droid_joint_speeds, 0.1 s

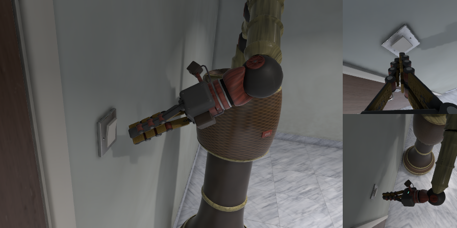R joints 45 51 7 61 -67 67 -27, 441 -751 1313, -49 -71 -50, -42 70 -58, 0. Torso joints 466. Camera 954 -999 1609, -77 50 -40, 52 85 5

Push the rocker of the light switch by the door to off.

[0.00, 0.01, 0.00, -0.01, 0.00, 0.00, -0.01, 1.00, 0.000]
